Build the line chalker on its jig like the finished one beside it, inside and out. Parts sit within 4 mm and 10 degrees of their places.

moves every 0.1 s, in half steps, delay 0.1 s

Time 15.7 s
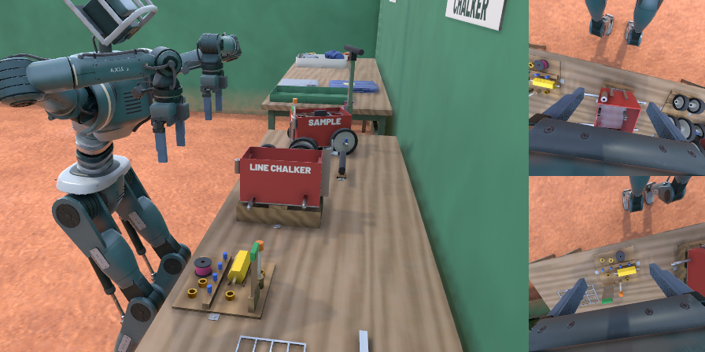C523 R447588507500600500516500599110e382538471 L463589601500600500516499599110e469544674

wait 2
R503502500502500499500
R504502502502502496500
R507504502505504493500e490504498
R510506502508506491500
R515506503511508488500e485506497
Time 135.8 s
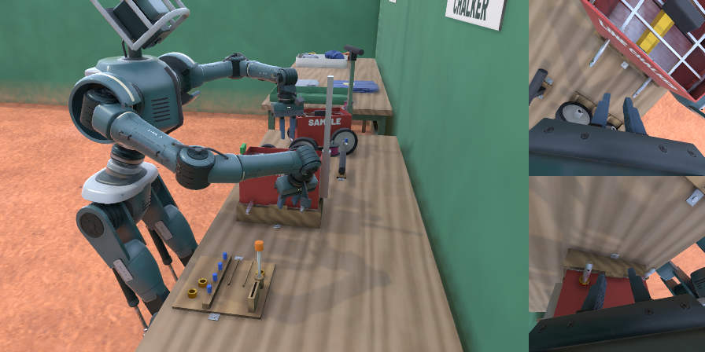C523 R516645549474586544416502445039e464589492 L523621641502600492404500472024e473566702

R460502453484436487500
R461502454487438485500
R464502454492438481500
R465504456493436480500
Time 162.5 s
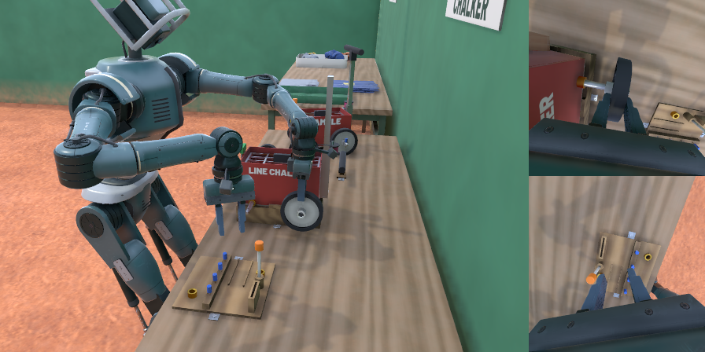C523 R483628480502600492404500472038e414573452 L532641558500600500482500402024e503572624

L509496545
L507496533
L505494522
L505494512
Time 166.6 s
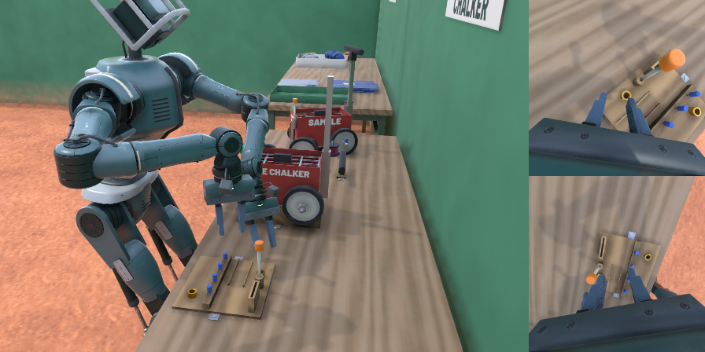C523 R483628480502600492404500472038e414573452 L505658508523584452410500456035e495584605

L486528468490514495500
L494518484495508497500
L498512494
L500506500
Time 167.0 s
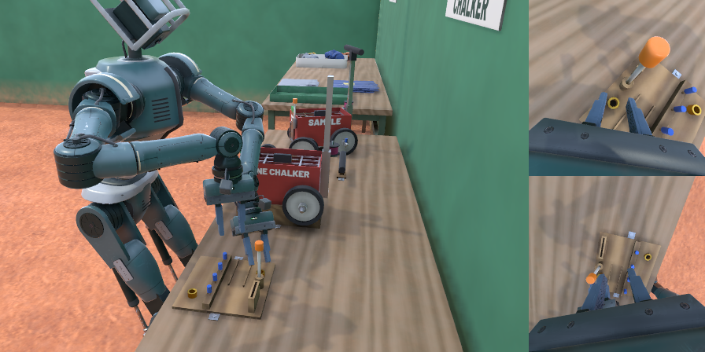C523 R483628480502600492404500472038e414573452 L502664502521581445406500466035e491590601

hold
hold
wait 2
L503506500
L503514500502498499500
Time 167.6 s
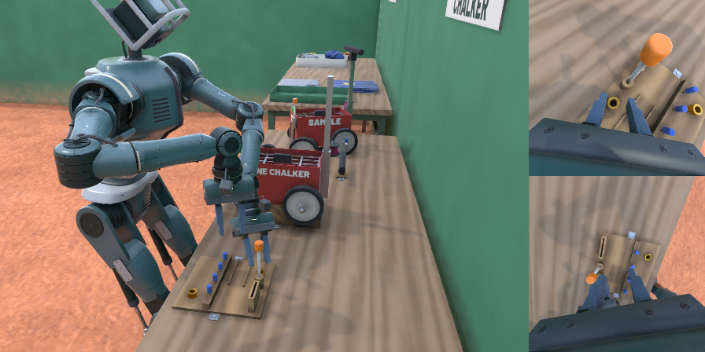C523 R483628480502600492404500472038e414573452 L502664502520581445406500466035e490590601

L503524500
L502530499502498499500
L504530499502500499500
L502526499
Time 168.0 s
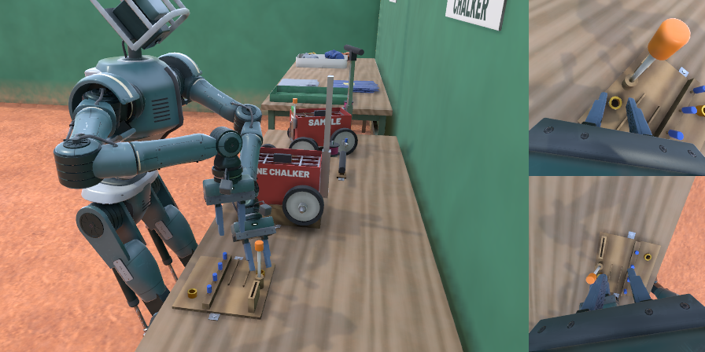C523 R483628480502600492404500472038e414573452 L502668502522581446407501464035e489593600

L500518500
L500510500
hold
hold
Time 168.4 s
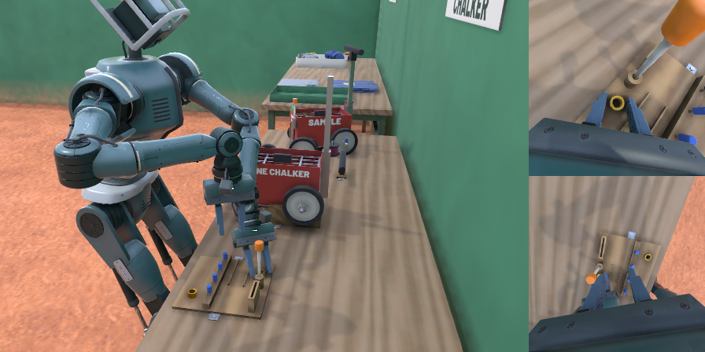C523 R483628480502600492404500472038e414573452 L502672501522581446406501465035e487595599

L501502502500500500465
hold
hold
hold
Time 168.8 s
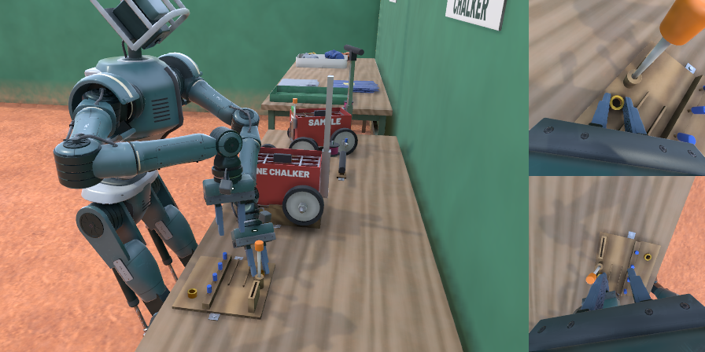C523 R483628480502600492404500472038e414573452 L502672501521581445406501465023e487595599

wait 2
L502498499
L500492500
L499478498
L498462501
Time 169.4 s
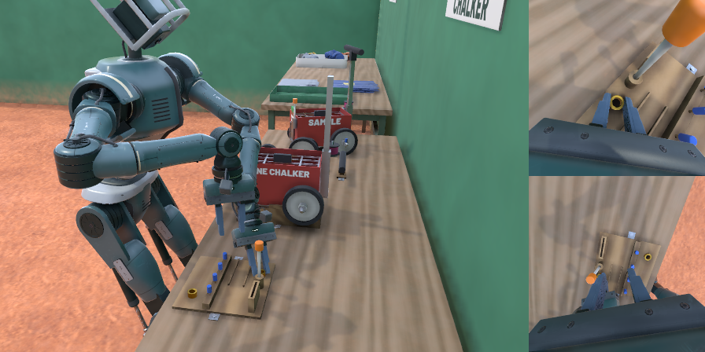C523 R483628480502600492404500472038e414573452 L502671502522581446406501465023e488594599

L500446503
L498438510
L498430525e534450531
L495428544
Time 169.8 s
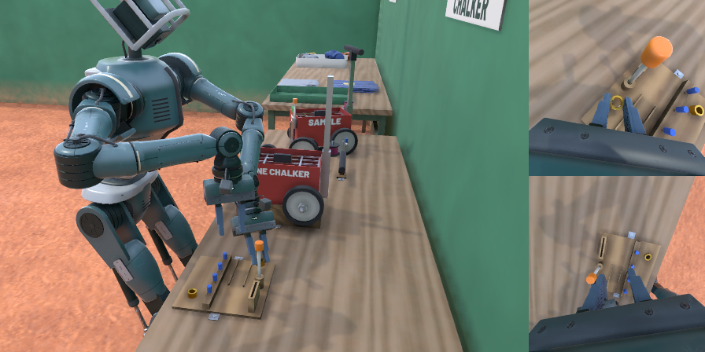C523 R483628480502600492404500472038e414573452 L502662502522581446406502465023e491589602

L496428564502500499500
L494430576
L493428585
L493428587e528444583
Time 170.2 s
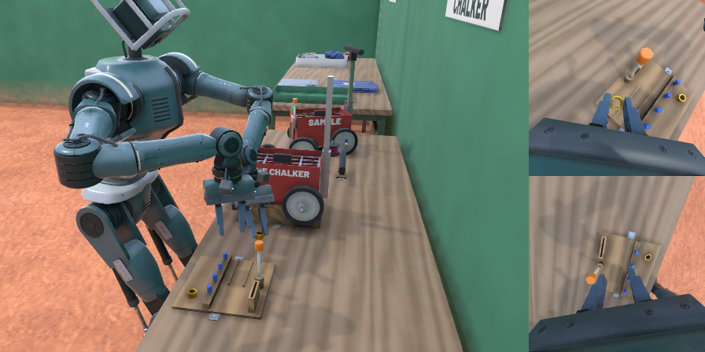C523 R483628480502600492404500472038e414573452 L501647514523581446407502465023e500578614

L492428590501498502500e521444584
L492432590504492505500e515446579
L492432590509482508500e506444569
L494432592516470513500e501442557
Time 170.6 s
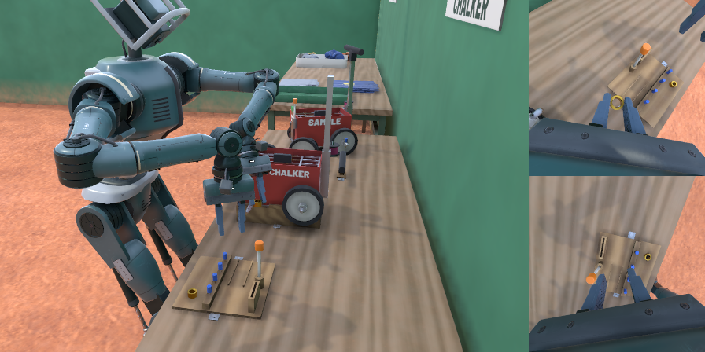C523 R483628480502600492404500472038e414573452 L500632532523582447407501462023e504567632

L493434595523458518500e496440545
L495432596525450521500e491436533
L494438599528446524500e489442533
L499442598528444524500e487450532
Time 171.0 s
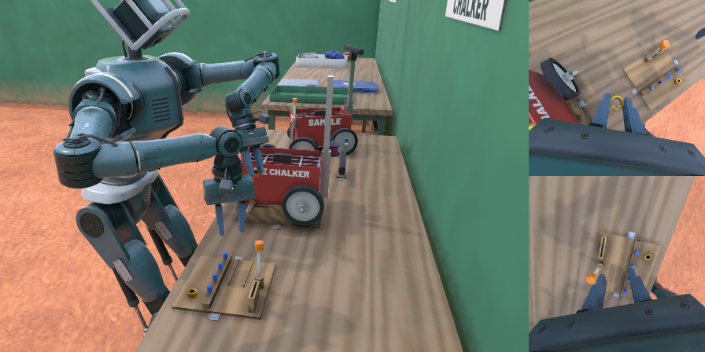C523 R483628480502600492404500472038e414573452 L498616554526591468424498435023e503552644

L510454599525444526500e488466544
L521466600520442530500e488482557
L537482600516442534500e487500568
L548494598511444535500e485510573
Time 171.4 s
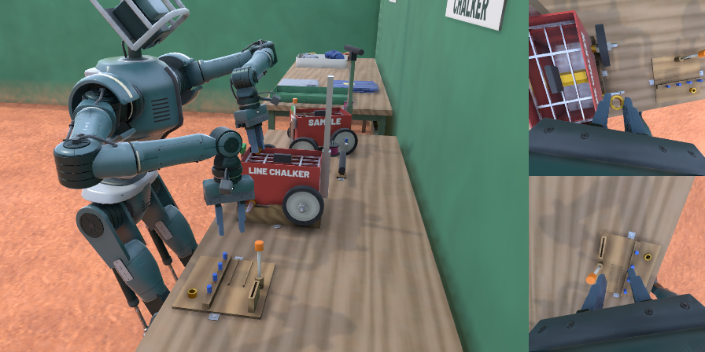C523 R483628480502600492404500472038e414573452 L500608572517598489452499412023e501547652

L553500597508444535500
L554500598507444533500
L553500594504444533500
L555498593500444534500
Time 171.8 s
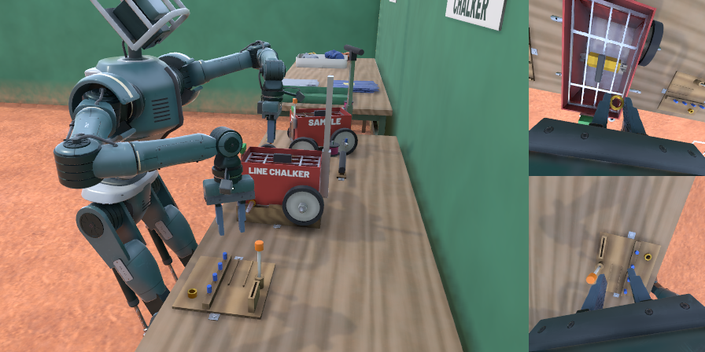C523 R483628480502600492404500472038e414573452 L511607595492600498496498400023e497551670

L555498590494444534500
L555498590491446533500
L555498587489446530500
L557496586486444530500
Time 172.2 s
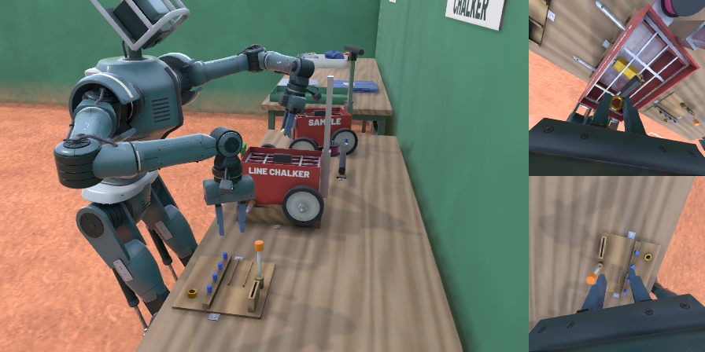C523 R483628480502600492404500472038e414573452 L521606612473596488531497405023e493555679

L558496584483444530500
L561496585482444528500
L562496583479446525500
L561498582475444523500
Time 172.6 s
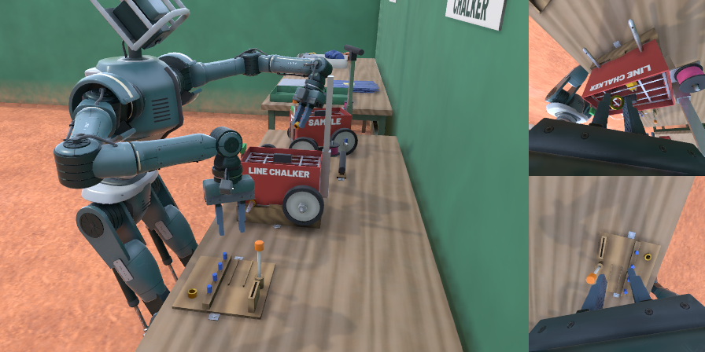C523 R483628480502600492404500472038e414573452 L533606629463586465567498425023e488560686

L555514569473444520500
L548532554473444518500
L536556533472450513500e480532522
L521580516475456511500
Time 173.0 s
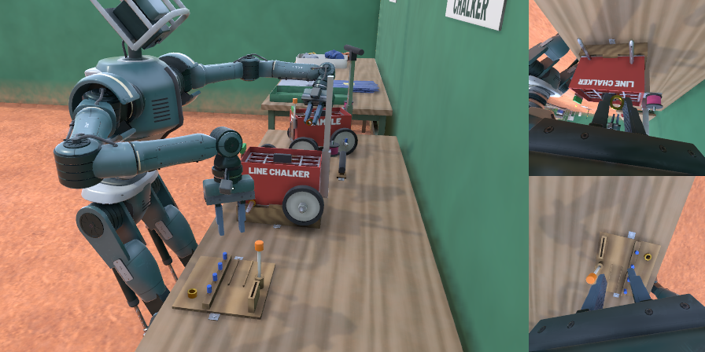C523 R483628480502600492404500472038e414573452 L544608644471571436591499458023e486566689

L512600505482466507500
L507608499488478505500
L503610497493488501500
L500610497
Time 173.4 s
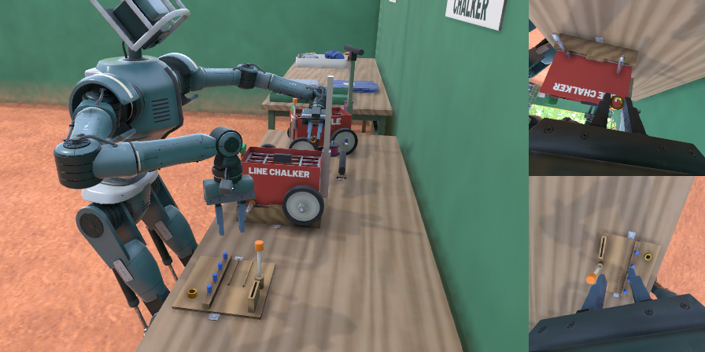C523 R483628480502600492404500472038e414573452 L547627646485560421598501482023e483575692

L500604497
L502588496
L499564493
L498540491
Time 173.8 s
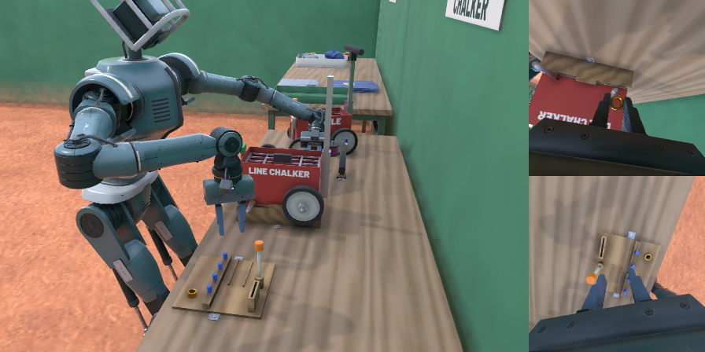C523 R483628480502600492404500472038e414573452 L547648646486558420599500483023e486585685

L499516493
L500504497
L500500500
hold
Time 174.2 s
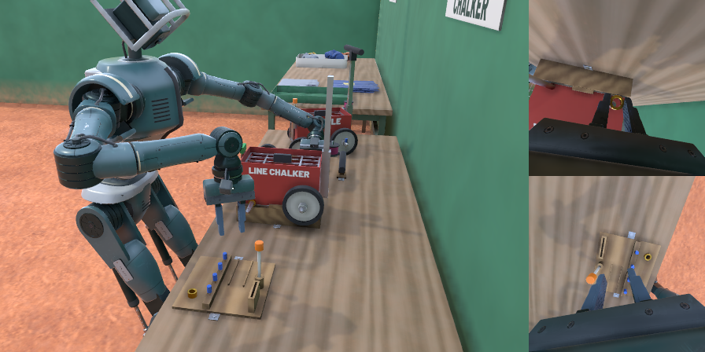C523 R483628480502600492404500472038e414573452 L547654644486559420599500483023e487588683

hold
L500500497
L500500494
hold
L499498496
hold
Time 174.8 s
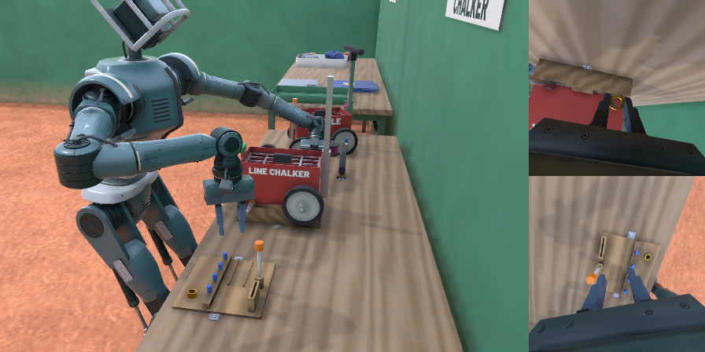C523 R483628480502600492404500472038e414573452 L547654644486559420599500483023e487588683

hold
hold
L499500498
L497498497
L495498494503500500500
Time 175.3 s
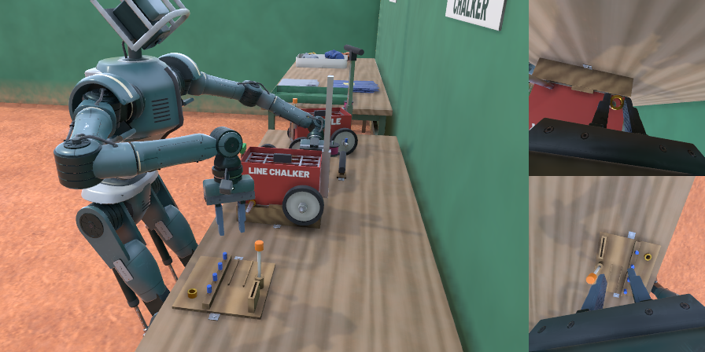C523 R483628480502600492404500472038e414573452 L547654643486559420599500483023e487588683

L494498492
L493498488
L494498487
L496500483
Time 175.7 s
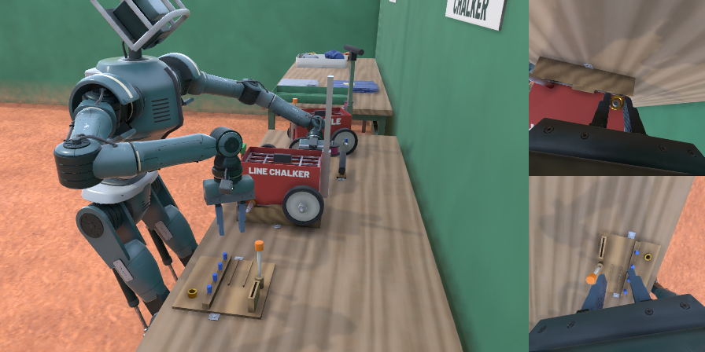C523 R483628480502600492404500472038e414573452 L545653641486560421599500483023e486587685

L495500475
L494500465
L492500460
L491500452
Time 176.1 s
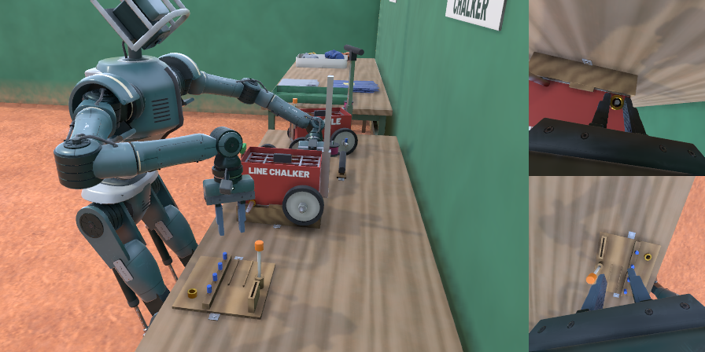C523 R483628480502600492404500472038e414573452 L544653635487560421599500483023e485586686

L490500448
L489500447
L490500451
L491500458
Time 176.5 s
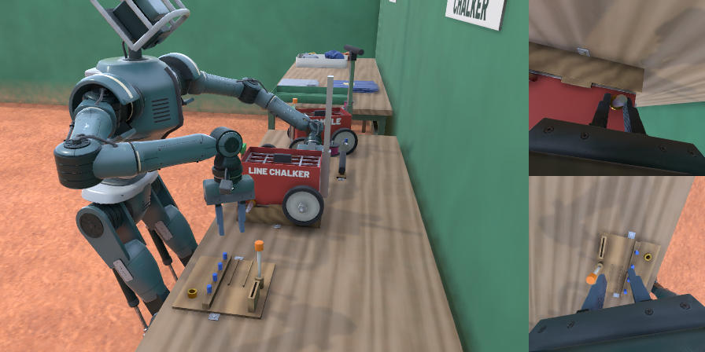C523 R483628480502600492404500472038e414573452 L543653625487560421599500484023e486586686

L493500467
L496500480
L497500490
L497500497
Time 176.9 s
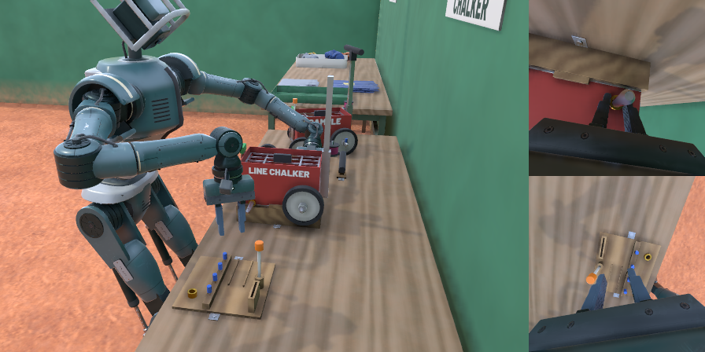C523 R483628480502600492404500472038e414573452 L542653619487560421599500483023e486586685

hold
hold
L497500500500502500515
hold
hold
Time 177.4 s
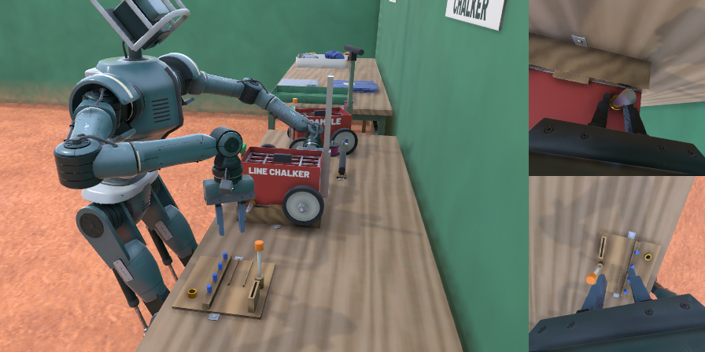C523 R483628480502600492404500472038e414573452 L541653618486560421599500483029e486586685

hold
L501500502
hold
hold
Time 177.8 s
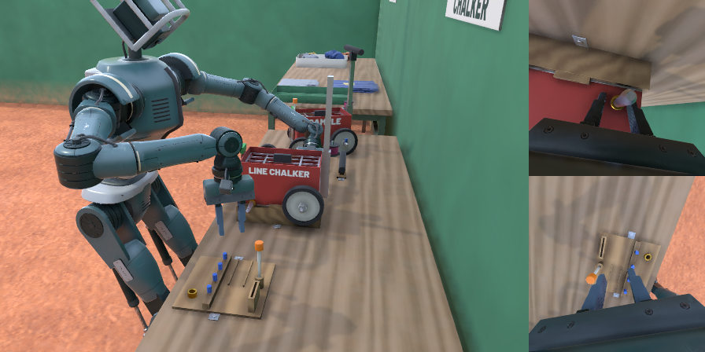C523 R483628480502600492404500472038e414573452 L541653619486560421598500483038e486586685

hold
L501498504
L502494509
L504484520
L506476532
L504470549e490476519
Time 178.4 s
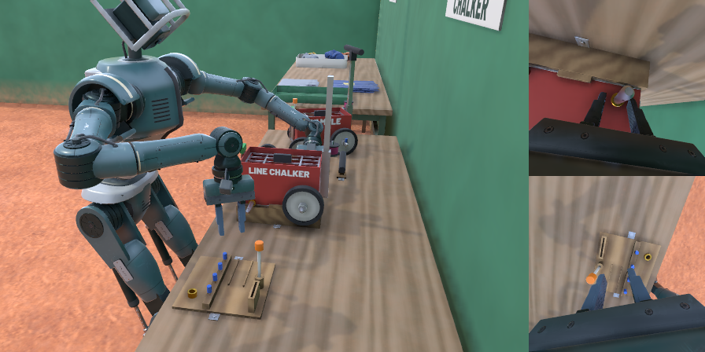C523 R483628480502600492404500472038e414573452 L542651621486560421598500483038e486586686

L502468561
L496472576
L490482584
L483490582
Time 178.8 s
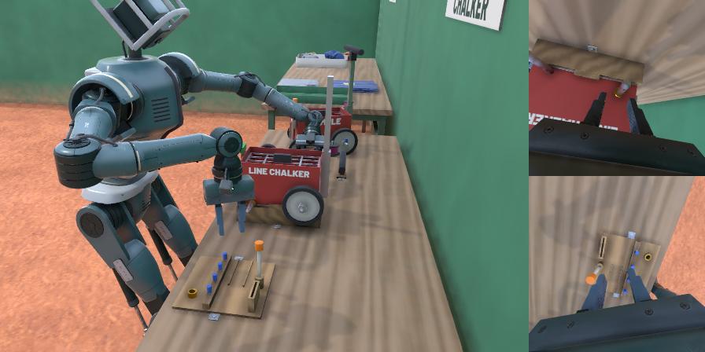C523 R483628480502600492404500472038e414573452 L542645635486560421599500483038e483581690

L483496572
L485500554
L490502537
hold
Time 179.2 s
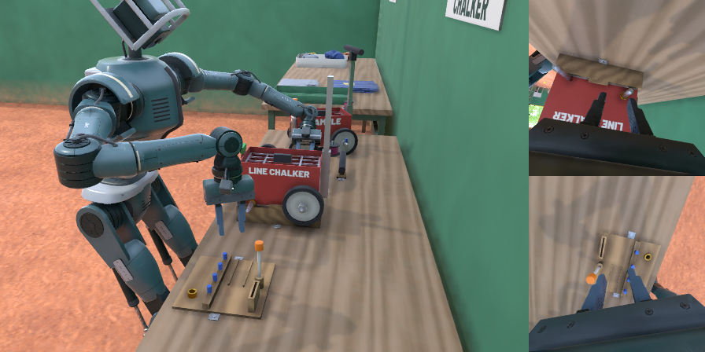C523 R483628480502600492404500472038e414573452 L538645648486560421599500483038e479580696

hold
L499500498
L500500500
hold
B499497503
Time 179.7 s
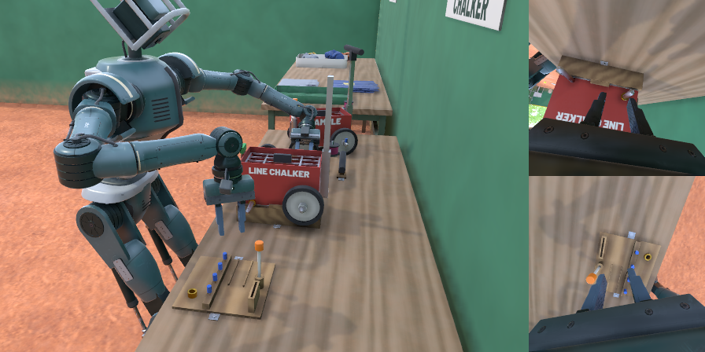C523 R483628480502600492404500472038e414573452 L538645650486560421599500483038e478580696

B497492508
B494486514
L499498498 B491480520
B489474525
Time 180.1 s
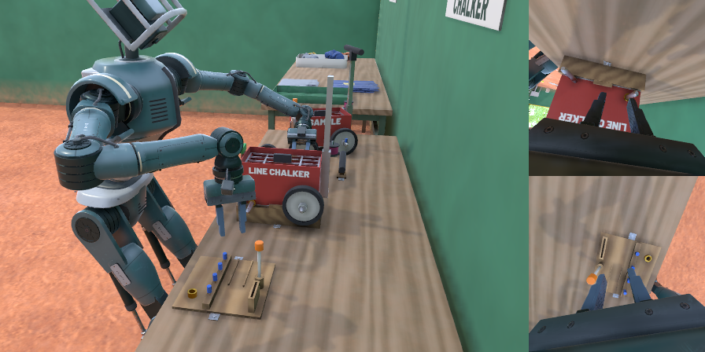C523 R483628479502600492405500470038e415573450 L534645650488560421599500485038e474580695

B488470529
B487467532
B486464535
B485462537
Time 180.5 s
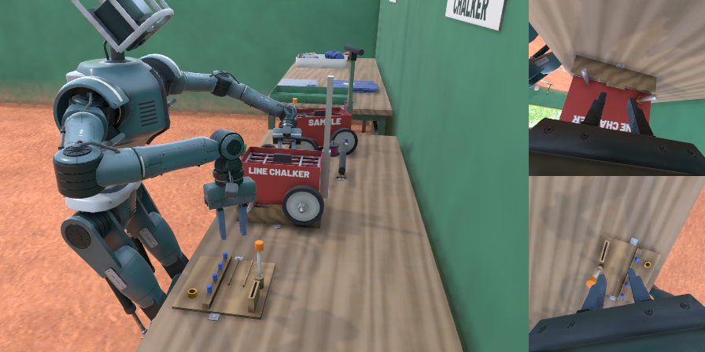C523 R484628476503600492408500462038e419573441 L520645650495560420600500494038e457580690

B485461538
B485462537
B486464535
B486467533
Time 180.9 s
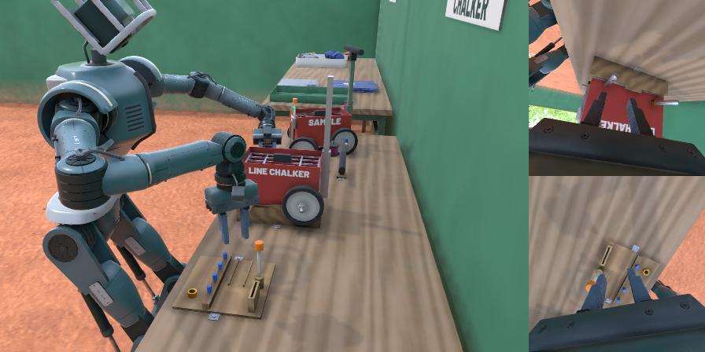C523 R486628471504600493412500452038e425573430 L503645648504560420600500505038e436580682

B488470530
B489474526
B491479521
B493484515
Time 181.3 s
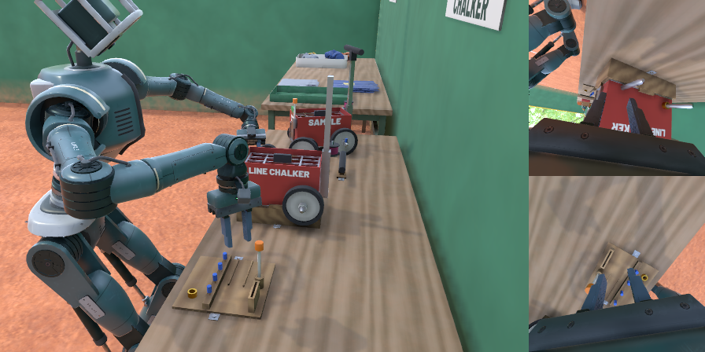C523 R488628468504600493417500445038e431573421 L490644646511560420599500513038e420580673

B496490509
hold
hold
hold
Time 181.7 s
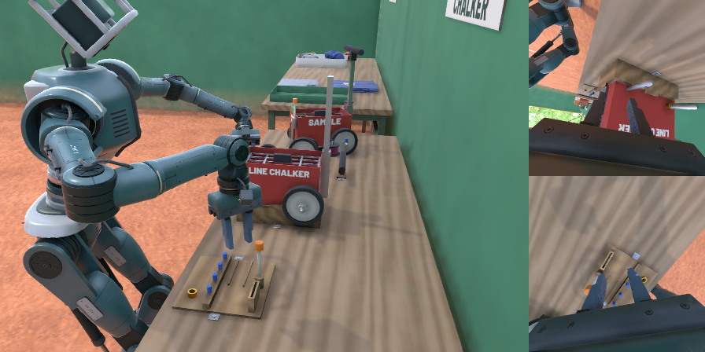C523 R488628467505600493418500443038e433573418 L486645645512560421599500515038e414580669

hold
hold
L501490504500500500540
L503480510500500500540
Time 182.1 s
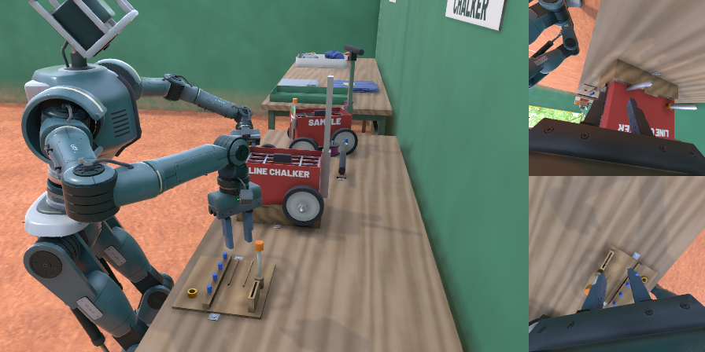C523 R488628467505600493418500443038e433573418 L486644645512560421599500515038e414580670

L508474522508502501540
L514478535517504501540
L518488550529506504540
L522498563544508505540
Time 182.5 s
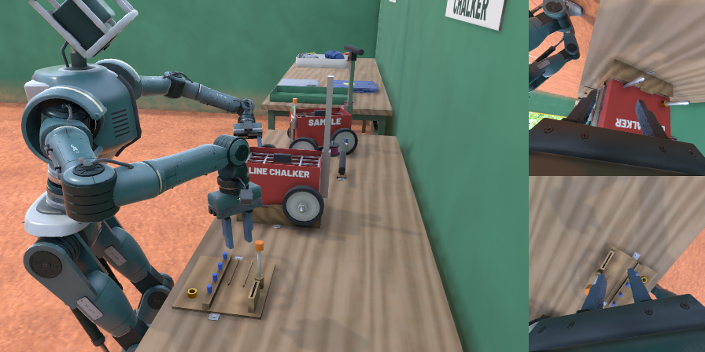C523 R488628467505600493418500443038e433573418 L488640651510566425599500513073e415578669

L521504569554512505500
L521508569561514504500
L521508569565512503500
L522506570567512501500
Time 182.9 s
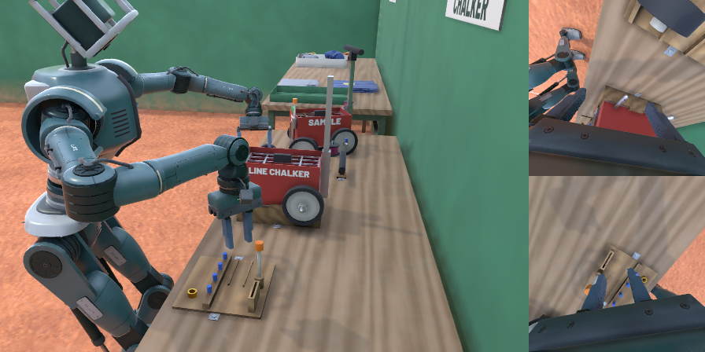C523 R488628467505600493418500443038e433573418 L492641665502590456600500505108e422573667

L522506570565514500500
L524504572565514500500
L524502572566514497500
L522502570564512496500
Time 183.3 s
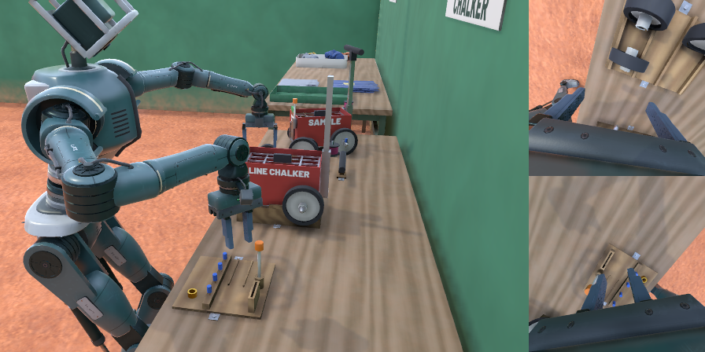C523 R488628467505600493418500443038e433573418 L497641679500600500600500495108e426568665

L520512564563512494500
Re500500500 L518524553555512493500e515496490
L513538534542510494500
L508546519530506495500
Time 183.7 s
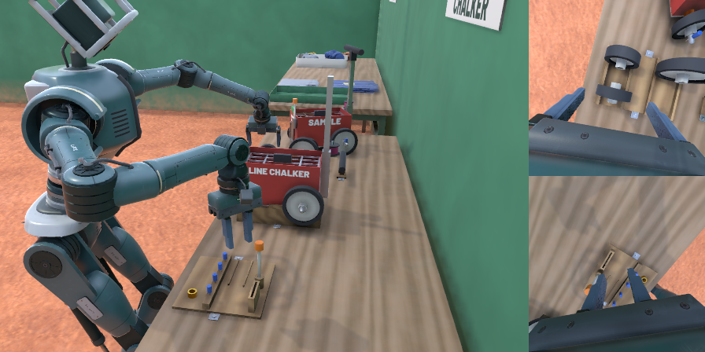C523 R488628467505600493418500443038e433573418 L502645692507590543599500485108e429566663

L502550509
L501542504506500500500
L498528501
L499514498
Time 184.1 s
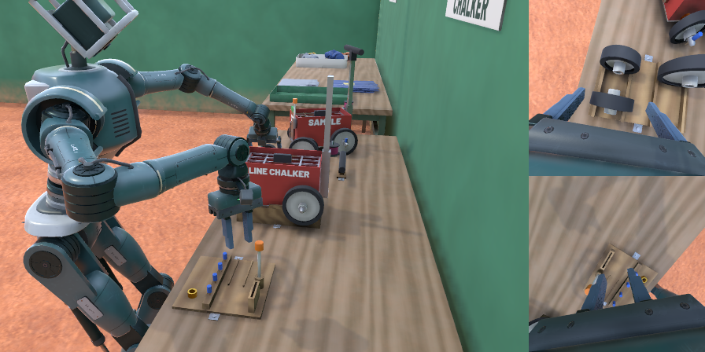C523 R488628467505600493418500443038e433573418 L502653693508587549599501484108e432570661

L500506500
hold
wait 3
L498504501
L496512501
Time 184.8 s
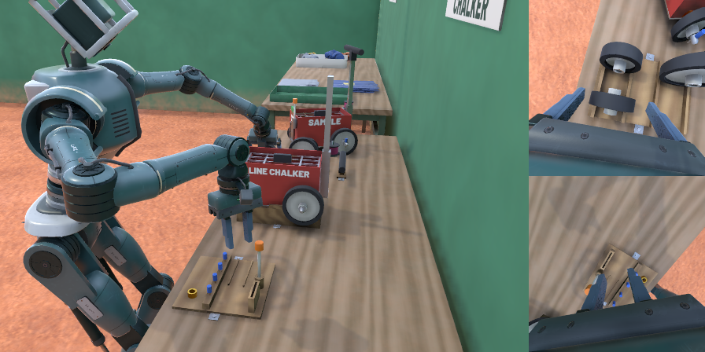C523 R488628467505600493418500443038e433573418 L502655693508587549599501484108e432571660

L496522501
L497530503
L498536501
L498536501
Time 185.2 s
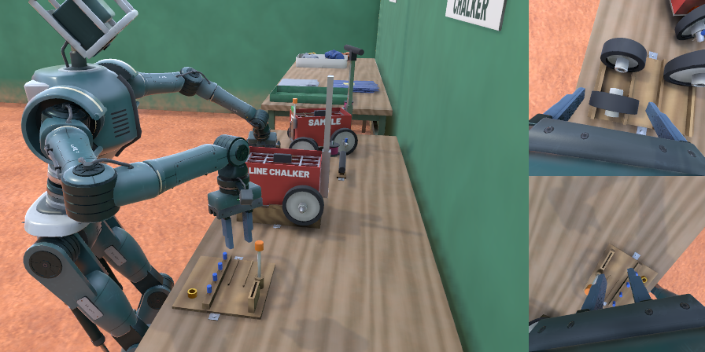C523 R488628467505600493418500443038e433573418 L501659694508587549599501484108e433573660

L497532500
L500524500
L500514500
L500508500
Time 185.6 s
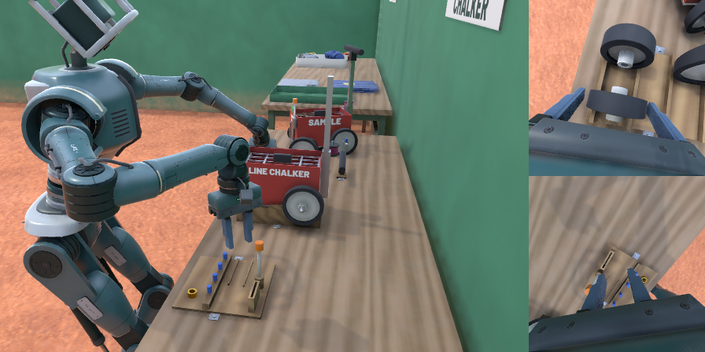C523 R488628467505600493418500443038e433573418 L501665694508587549599501484108e434577658

hold
hold
L500498500500502500460
L500500500500502500460
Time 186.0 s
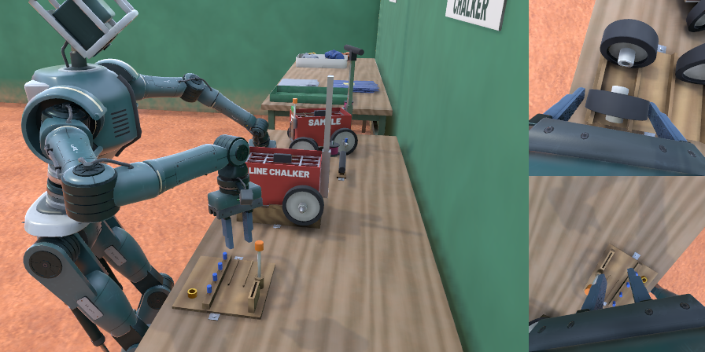C523 R488628467505600493418500443038e433573418 L501666694508587549599501484108e434578657

L500500500500500500460
L500500500500498500460
L500500500500500500490
L500500500500500500490
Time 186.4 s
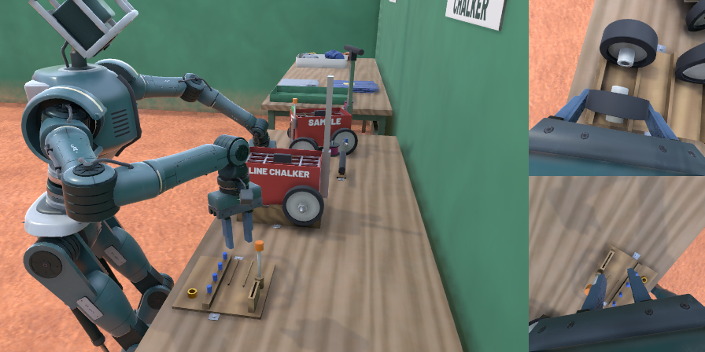C523 R488628467505600493418500443038e433573418 L501666694508587549599501483089e434578658

L500500500500500500490
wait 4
L500496500
L500488500
L500474500
L500462500
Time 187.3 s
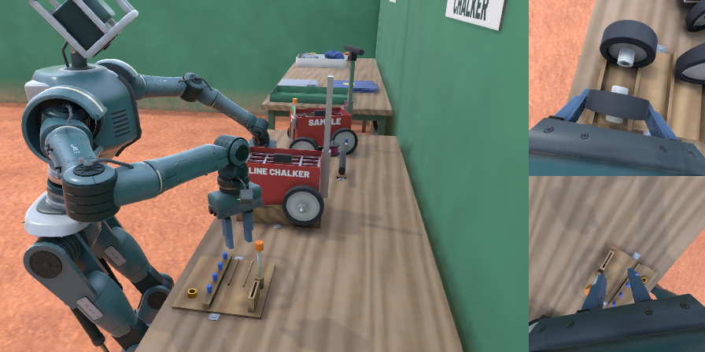C523 R488628467505600493418500443038e433573418 L501665694508587549599501483089e434576658

L499446496
L499434490
L497426474
Re500502500 L495424457e482452515
